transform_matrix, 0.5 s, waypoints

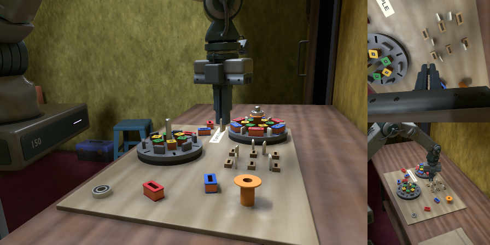R 604 -73 912, 0 0 -100, 86 -51 0, 4. Camera 579 -613 1042, -10 96 -25, 99 9 -5
matrix: 0.509 0.861 -0.002 0.604 0.861 -0.509 0.000 -0.073 -0.001 -0.002 -1.000 0.912; gripper: 0.004

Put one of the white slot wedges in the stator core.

matrix: 0.655 0.756 -0.006 0.451 0.756 -0.655 0.005 -0.057 0.000 -0.008 -1.000 0.904; gripper: 0.000
